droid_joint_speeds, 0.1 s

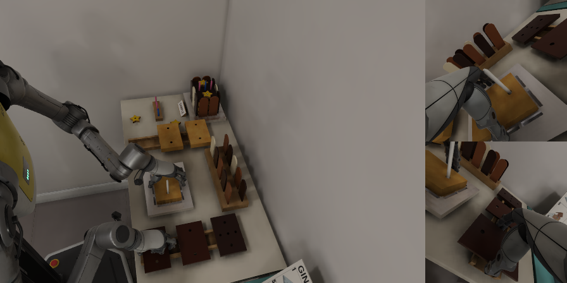R joints -8 33 -51 123 -21 -77 69, 388 -196 32, 0 0 -100, 98 -19 0, 86, tips 10 -1 133, 26 102 136, 7 102 135, -11 46 62. L joints 23 23 -65 105 -3 -74 63, 517 26 43, 1 2 -100, -98 22 0, 104, tips 8 15 131, 25 -117 132, 7 -118 133, -11 -118 129. Torso joints 928. Base. Camera 314 -623 1105, 34 56 -75, 90 -44 8

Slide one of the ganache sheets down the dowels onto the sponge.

[0.16, -0.07, 0.02, 0.14, 0.12, -0.27, -0.11, 0.31, 0.000, 0.000, 0.000, 0.000, 0.000, 0.000, 0.000, 0.000, 0.000, 0.000, 0.000, 0.000, 0.08, 0.07, 0.12, 0.31, 0.16, -0.28, -0.10, 0.00, 0.000, 0.000, 0.000, 0.000, 0.000, 0.000, 0.000, 0.000, 0.000, 0.000, 0.000, 0.000, 0.003, 0.000, 0.000, 0.00]
